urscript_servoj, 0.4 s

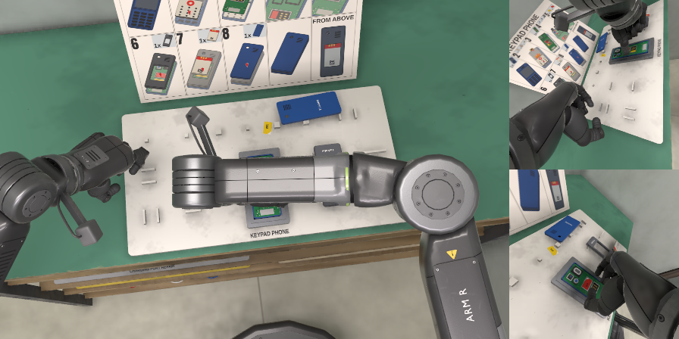R joints 115 -2 -102 82 93 -114 164, 487 1 41, 7 2 -100, 11 -99 -1, 16, tips 17 25 107, 17 68 108, 6 44 74, -10 40 66, -21 39 59. L joints 78 56 -45 106 88 -82 -6, 512 231 85, -1 0 -100, -64 76 1, 13, tips 18 -27 107, 17 -67 108, 7 -43 74, -10 -40 66, -21 -39 59. Torso joints 172. Base. Camera 249 44 892, 30 -3 -95, -13 -99 -1
servoj([2.0130, -0.0275, -1.7795, 1.4347, 1.6256, -1.9943, 2.8679]) # right
rq_move(214) # right
set_thumb([0.017, 0.025, 0.107]) # right
set_index([0.017, 0.068, 0.108]) # right
set_middle([0.006, 0.044, 0.074]) # right
set_ring([-0.010, 0.040, 0.066]) # right
set_little([-0.021, 0.039, 0.059]) # right
servoj([1.3572, 0.9761, -0.7767, 1.8451, 1.5384, -1.4323, -0.1011]) # left
rq_move(220) # left
set_thumb([0.018, -0.027, 0.107]) # left
set_index([0.017, -0.067, 0.108]) # left
set_middle([0.007, -0.043, 0.074]) # left
set_ring([-0.010, -0.040, 0.066]) # left
set_little([-0.021, -0.039, 0.059]) # left
set_torso([0.172])
set_base([0.000, 0.000, 0.0000])

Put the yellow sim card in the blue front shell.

servoj([2.0141, -0.0272, -1.7789, 1.4332, 1.6255, -1.9952, 2.8655]) # right
set_thumb([0.017, 0.026, 0.107]) # right
rq_move(219) # left
set_ring([-0.010, -0.040, 0.065]) # left
set_base([0.036, 0.000, 0.0001])
